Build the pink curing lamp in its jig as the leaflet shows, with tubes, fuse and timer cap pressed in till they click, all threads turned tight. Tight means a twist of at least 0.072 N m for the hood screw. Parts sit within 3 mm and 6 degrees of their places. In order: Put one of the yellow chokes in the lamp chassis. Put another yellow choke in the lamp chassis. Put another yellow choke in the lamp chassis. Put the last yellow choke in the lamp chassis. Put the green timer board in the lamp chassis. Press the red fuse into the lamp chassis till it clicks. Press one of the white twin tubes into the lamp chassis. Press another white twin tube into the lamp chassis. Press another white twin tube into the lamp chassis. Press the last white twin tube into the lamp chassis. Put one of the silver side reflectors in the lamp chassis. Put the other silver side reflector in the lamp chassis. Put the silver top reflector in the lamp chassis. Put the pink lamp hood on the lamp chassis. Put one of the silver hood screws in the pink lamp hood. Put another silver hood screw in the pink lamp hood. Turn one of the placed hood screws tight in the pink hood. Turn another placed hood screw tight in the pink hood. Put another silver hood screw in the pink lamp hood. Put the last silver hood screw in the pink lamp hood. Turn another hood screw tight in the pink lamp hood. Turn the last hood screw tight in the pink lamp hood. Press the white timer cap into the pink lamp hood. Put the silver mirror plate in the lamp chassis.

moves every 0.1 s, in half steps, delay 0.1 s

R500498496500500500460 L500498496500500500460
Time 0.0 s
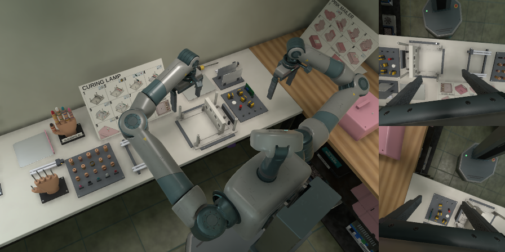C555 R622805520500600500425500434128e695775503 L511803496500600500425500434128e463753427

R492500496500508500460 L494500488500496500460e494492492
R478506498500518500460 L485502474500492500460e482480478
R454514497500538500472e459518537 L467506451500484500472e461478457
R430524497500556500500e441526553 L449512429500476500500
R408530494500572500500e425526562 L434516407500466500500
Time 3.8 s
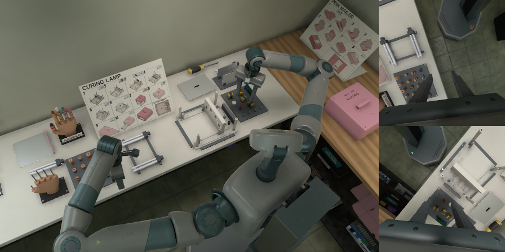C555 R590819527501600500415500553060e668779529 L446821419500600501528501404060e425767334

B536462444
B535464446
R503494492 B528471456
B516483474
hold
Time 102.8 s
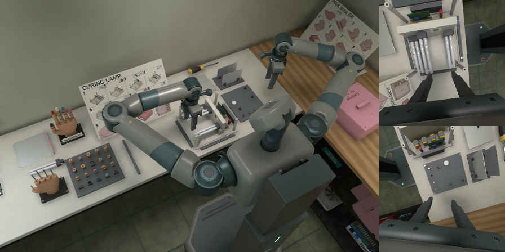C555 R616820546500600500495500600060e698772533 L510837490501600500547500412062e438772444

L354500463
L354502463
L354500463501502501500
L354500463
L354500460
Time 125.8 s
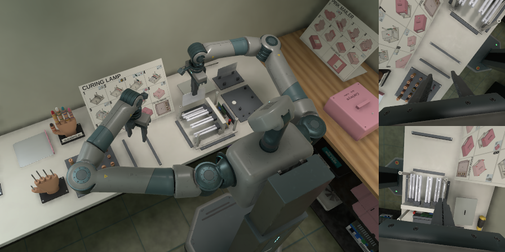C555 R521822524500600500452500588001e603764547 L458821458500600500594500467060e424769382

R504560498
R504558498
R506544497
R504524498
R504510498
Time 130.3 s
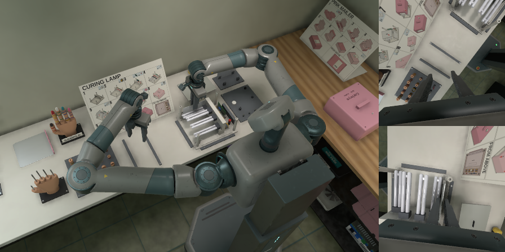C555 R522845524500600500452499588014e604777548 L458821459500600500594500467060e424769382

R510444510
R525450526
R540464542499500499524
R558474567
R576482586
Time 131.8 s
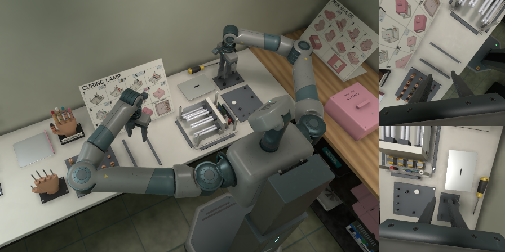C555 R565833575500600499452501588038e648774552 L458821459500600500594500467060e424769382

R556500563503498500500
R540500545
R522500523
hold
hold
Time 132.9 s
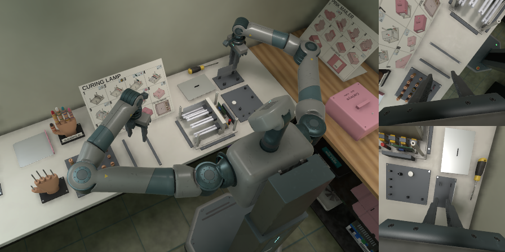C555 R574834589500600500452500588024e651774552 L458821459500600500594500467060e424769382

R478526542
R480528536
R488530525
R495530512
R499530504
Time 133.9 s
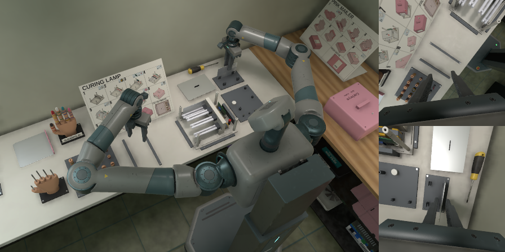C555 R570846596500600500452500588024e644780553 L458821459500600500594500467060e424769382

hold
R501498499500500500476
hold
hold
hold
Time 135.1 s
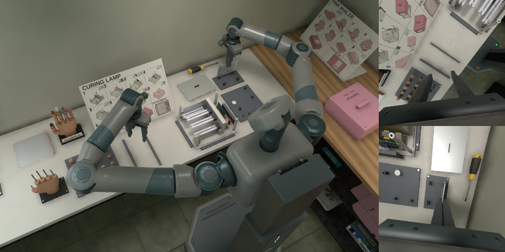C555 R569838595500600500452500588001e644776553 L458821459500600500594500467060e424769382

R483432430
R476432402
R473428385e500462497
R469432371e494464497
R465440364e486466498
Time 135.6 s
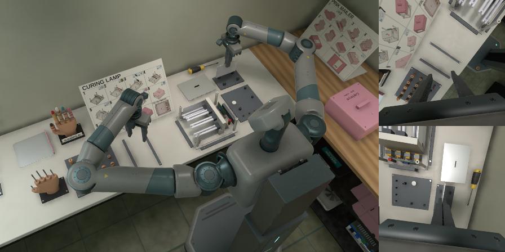C555 R563822572500600501452499588001e646768552 L458821459500600500594500467060e424769382

R463454357e477470498
R463464354
R463476354
R463484351
R462492350
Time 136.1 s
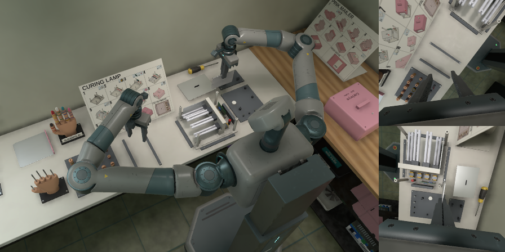C555 R555816541500600501452499588001e639762552 L458821459500600500594500467060e424769382

R462496350
R462498350
R463500349
R463500349e405476485
R463500351e397472479
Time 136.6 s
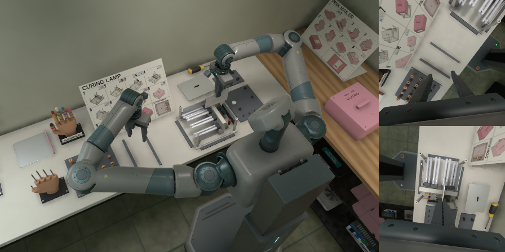C555 R547816512500600501452499588001e622758550 L458821459500600500594500467060e424769382

R465498361
R468500375
R478502400
R487506428
R498514460
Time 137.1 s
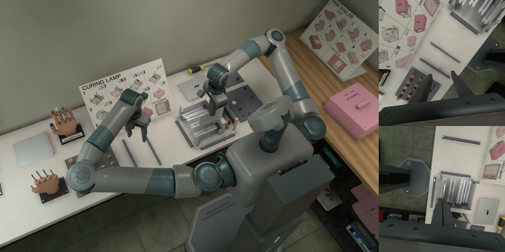C555 R541816487501600501452499588001e603753545 L457821458500600500594500467060e424769382

R506520484
R508518497
hold
hold
hold
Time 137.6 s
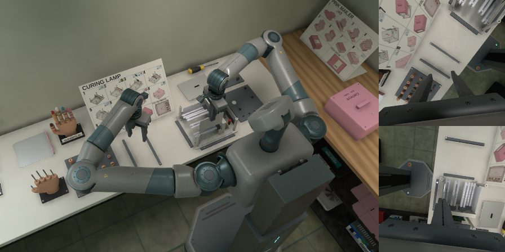C555 R541819486500600500452500588001e602755545 L458821459500600500594500467060e424769382

hold
hold
hold
R504498501
hold
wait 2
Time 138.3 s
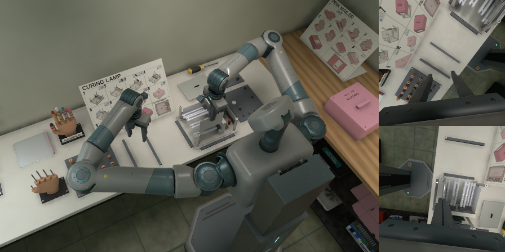C555 R542819486500600500452500588001e602755545 L458821459500600500594500467060e424769382

R503514500
R503532500
R504552498500502500500
R504560498
R504556498
R504544498
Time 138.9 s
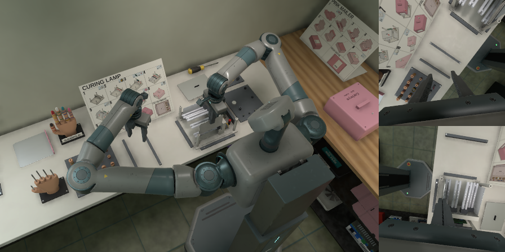C555 R542829486500600500453500588001e601762546 L458821459500600500594500467060e424769382

R504526498
hold
hold
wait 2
R504502501
R504508501
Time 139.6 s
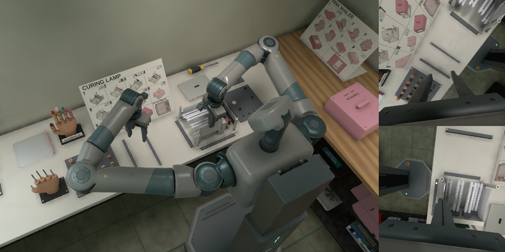C555 R542833486500600500453500588001e601765546 L458821459500600500594500467060e424769382

R507512501
R506512500
R506512500
R503512500
R503512500
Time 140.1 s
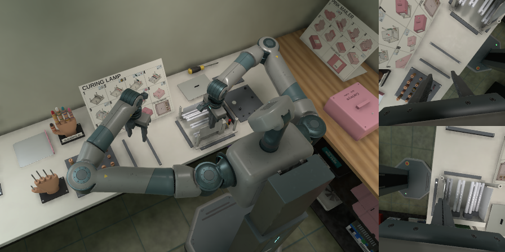C555 R543836486500600500453500588001e602767547 L458821459500600500594500467060e424769382

R503512500
R503512500
R503512500
R503512500
R501514499
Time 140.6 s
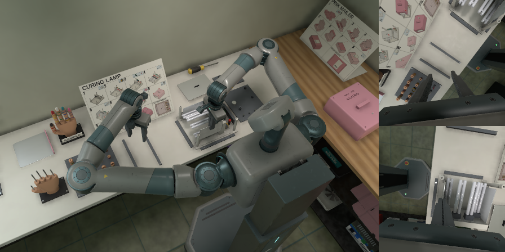C555 R543839486500600500453500588001e602769547 L458821458500600500594500467060e424769382

R501514499
R501514499
R503512500
R504512498
R504512498
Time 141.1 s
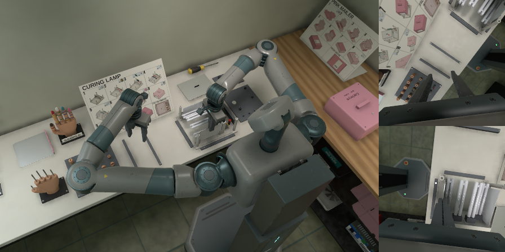C555 R543842486500600500453500588001e601771547 L458821459500600500594500467060e424769382

R503512500
R503512500
R503512500e500506500
R503514500e500506500
R501512499
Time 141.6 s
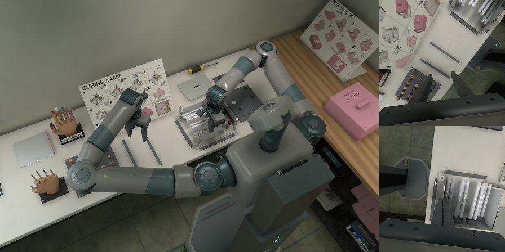C555 R543845486500600500453500588001e601773547 L458821459500600500594500467060e424769382

R501508499
hold
R503498500
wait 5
R501498499500500500513
hold
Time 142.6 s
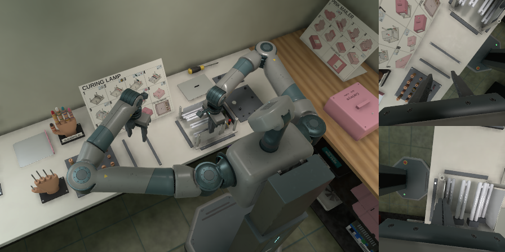C555 R543846487500600500453500588002e601773547 L458821459500600500594500467060e424769382

hold
hold
hold
hold
hold
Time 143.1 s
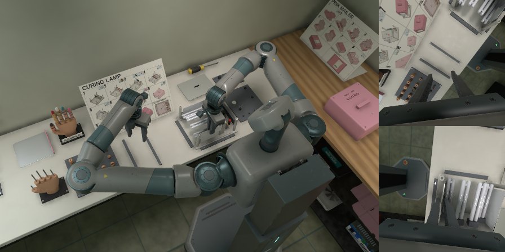C555 R543846486501600500453500588014e601773547 L458821459500600500594500467060e424769382

hold
R504480498
R503462500
R502446504
R499448513
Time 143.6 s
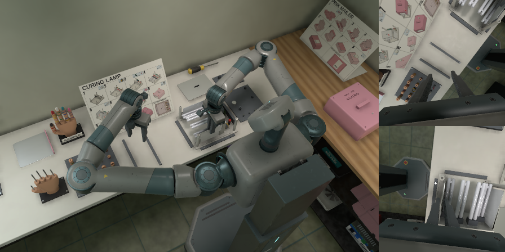C555 R543841487500600500453500588014e602770547 L458821459500600500594500467060e424769382

R497458533
R492472556500498500522
R486482588
R482488614
R478490635501498501500
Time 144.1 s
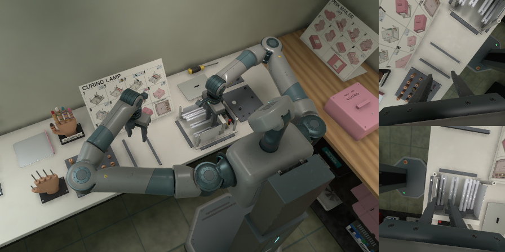C555 R540835500501600500452501588036e609767549 L458821459500600500594500467060e424769382

R477490645
R476492647501498501500e539504508
R479494641501498501500e526500505
R479496623
R484498600501498501500
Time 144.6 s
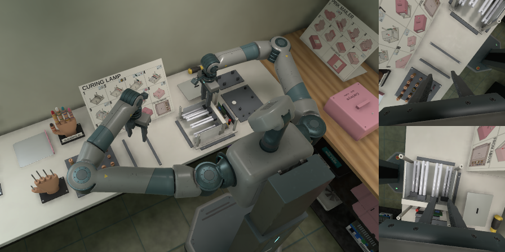C555 R535833531500600499451501587036e617768551 L458821459500600500594500467060e424769382

R487502576
R491510560
R491524563
R489540577503498500500
R485556598
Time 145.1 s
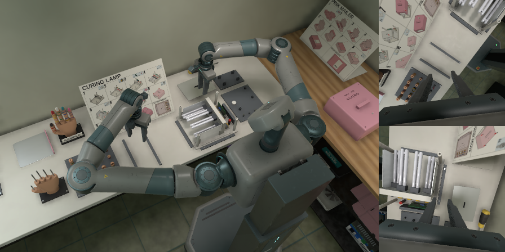C555 R532837546500600499450501587036e617771551 L458821458500600500594500467060e424769382

R482566614501498501500
R482568614
R483560604501498501500
R488546578
R491530554
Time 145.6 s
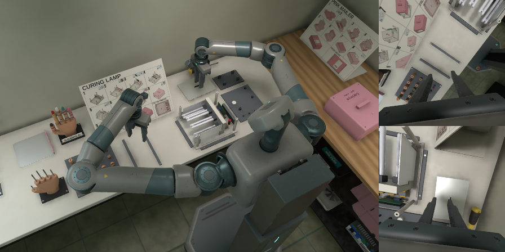C555 R528850569501600499449501586036e611780550 L458821459500600500594500467060e424769382

R495516528
R499506513
hold
hold
hold
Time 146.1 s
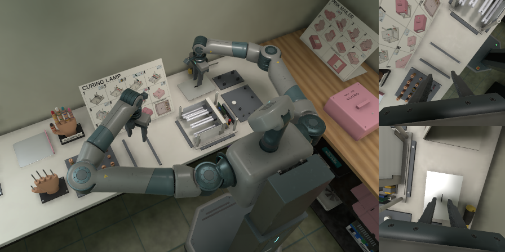C555 R527853573500600500449500586036e609781550 L458821459500600500594500467060e424769382

hold
hold
R501496499
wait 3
R503512497500500500486
R503526497
R503536497
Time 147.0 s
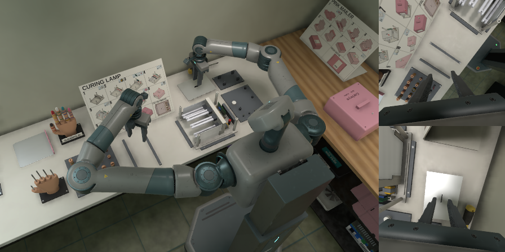C555 R527854573500600500449500586022e609782550 L458821458500600500594500467060e424769382

R503536500
R503532500
R504526498
R501516499
hold
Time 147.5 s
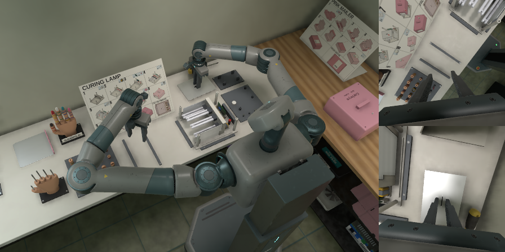C555 R527861573500600500449500586022e609786550 L458821459500600500594500467060e424769382

hold
hold
R504498498501500501478
hold
hold
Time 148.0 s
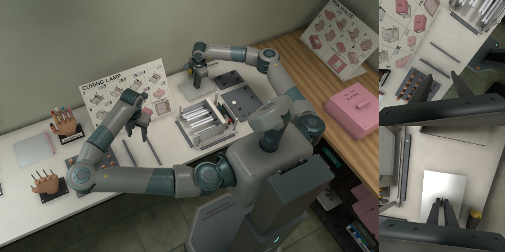C555 R527862573500600500449500586002e609786550 L458821459500600500594500467060e424769382

hold
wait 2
R501480499
R503462497499498501500
R502438489499492501500
R503426476500484500500
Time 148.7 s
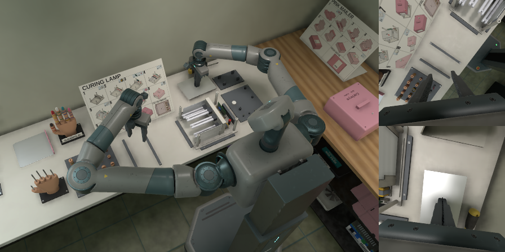C555 R527857572499600500448500585002e610783550 L458821459500600500594500467060e424769382

R507412457500472500500
R508402439500462500500
R509400432499458499500
R509408432499458499500
R509428437499460499500
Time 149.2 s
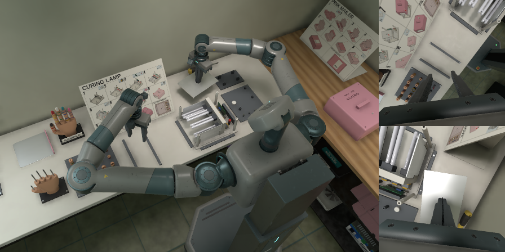C555 R528836559500600500426499567002e613773551 L458821458500600500594500467060e424769382

R509448440500462500500
R509468429500456500500
R511480412500444500500e499484499
R511488388499428499500
R512492369499418499500
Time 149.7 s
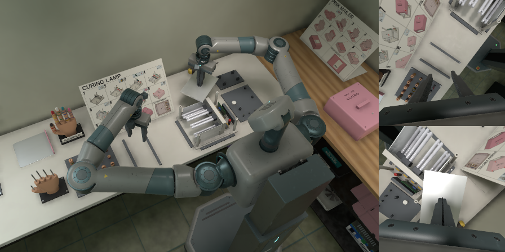C555 R529830544499600501407499537002e614768550 L458821459500600500594500467060e424769382

R513498359499412499500
R514500358499410499500
R515500366499414499500
R512500378499422499500
R510502401499436499500
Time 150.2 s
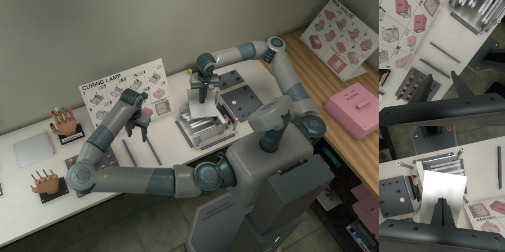C555 R532830515500600501404500474002e609768549 L458821458500600500594500467060e424769382

R507506425497452500500
R505514456499472501500
R505522477499486501500
hold
R503508497
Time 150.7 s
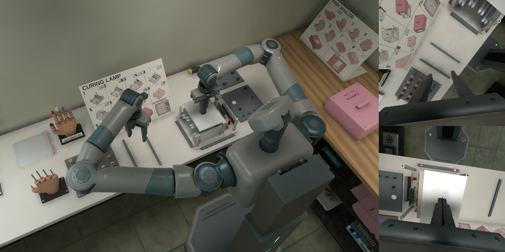C555 R532833505500600500412500453002e605771548 L458821459500600500594500467060e424769382

hold
hold
R501500499
R501504501
R501508501
R501510501
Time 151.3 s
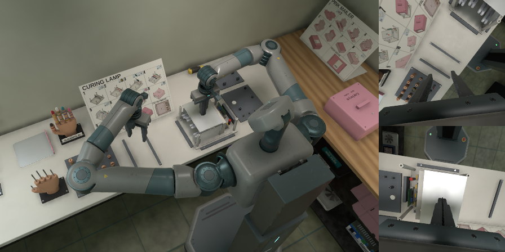C555 R532835505500600500412500453002e605771548 L458821459500600500594500467060e424769382

R501512499
R501512499
R501512499
R503510500
R503510500
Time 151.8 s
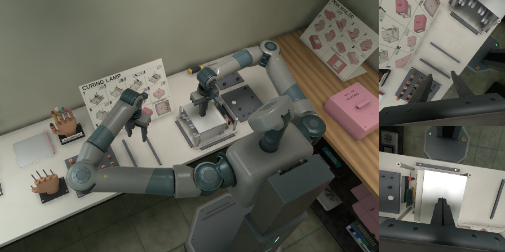C555 R532837505500600500412500453002e605773548 L458821459500600500594500467060e424769382

R503510500
R503510500
R503510500
R501508499
hold
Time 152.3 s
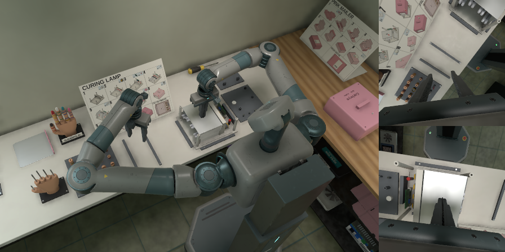C555 R532840505500600500412500453002e605775549 L458821459500600500594500467060e424769382

hold
hold
R503498500
hold
hold
hold
R501498499500500500512
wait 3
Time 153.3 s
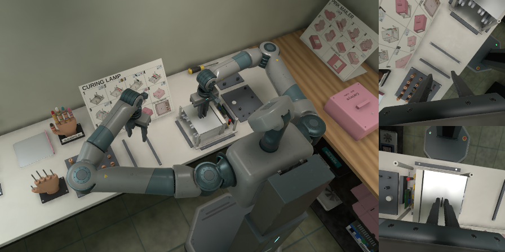C555 R532840505500600500412500453014e605775549 L458821459500600500594500467060e424769382

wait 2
R504482498
R506466500
R514456502500502500500
R527460509500506500500
R553472519500512500500
